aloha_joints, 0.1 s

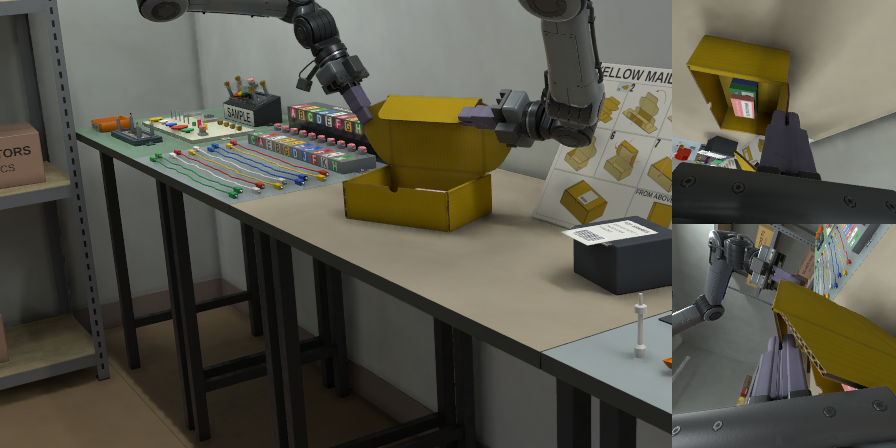R joints 47 29 -96 52 5 70 -75, 484 -66 1009, -8 100 0, 56 4 -83, 2. L joints 35 39 -43 76 -72 -7 17, 501 194 989, 5 -56 -83, 100 8 1, 2. Torso joints 632. Base. Camera -969 -1136 1327, 69 67 -27, 68 -73 -7
[0.620, 0.677, -0.746, 1.330, -1.255, -0.130, 0.298, 0.02, 0.818, 0.512, -1.675, 0.914, 0.092, 1.226, -1.314, 0.02, 0.632, 0.000, 0.000, 0.000]

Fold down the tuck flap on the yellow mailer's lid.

[0.624, 0.674, -0.749, 1.325, -1.262, -0.132, 0.300, 0.00, 0.804, 0.442, -1.704, 0.783, 0.238, 1.279, -1.520, 0.00, 0.632, 0.000, 0.000, 0.000]
